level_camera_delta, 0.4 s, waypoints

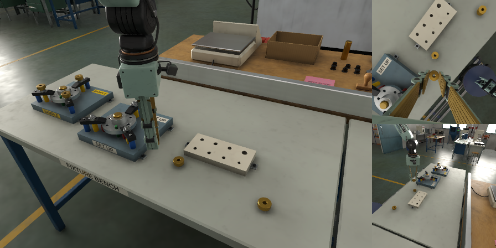R -119 462 587, 0 100 0, 2 0 -100, 33. Base. Camera 579, -3 58 81, 100 5 0

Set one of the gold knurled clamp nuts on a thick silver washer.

R462477534500432501489 B500500500
